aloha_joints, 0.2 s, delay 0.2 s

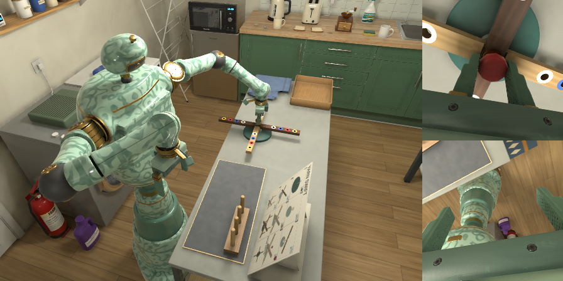R joints 119 48 -93 113 -110 123 -157, 370 -225 442, 0 0 -100, 0 -100 0, 110. L joints 54 82 -86 71 116 -67 -154, 306 618 97, -2 0 -100, -37 93 1, 34. Torso joints 468. Base. Camera 809 -682 1127, -41 64 -65, 86 52 -3
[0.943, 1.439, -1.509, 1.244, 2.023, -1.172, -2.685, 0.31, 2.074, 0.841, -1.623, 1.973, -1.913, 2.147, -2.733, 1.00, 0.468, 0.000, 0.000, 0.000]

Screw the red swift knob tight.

[0.988, 1.439, -1.558, 1.247, 2.019, -1.172, -2.680, 0.43, 2.076, 0.840, -1.623, 1.972, -1.912, 2.149, -2.734, 1.00, 0.467, 0.000, 0.000, 0.000]
